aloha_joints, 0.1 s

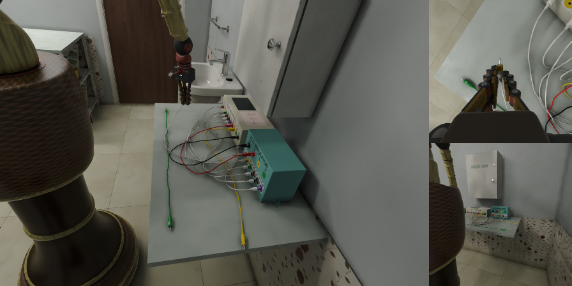R joints -14 44 31 80 7 17 -15, 646 161 93, 12 6 -99, 39 -92 -1, 11. Torso joints 381. Base. Camera 207 -769 604, 46 66 -60, 86 -50 11
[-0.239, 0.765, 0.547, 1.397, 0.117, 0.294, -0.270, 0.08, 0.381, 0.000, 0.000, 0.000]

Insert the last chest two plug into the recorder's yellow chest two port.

[-0.199, 0.874, 0.466, 1.264, -0.052, 0.395, 0.209, 0.00, 0.381, 0.000, 0.000, 0.000]
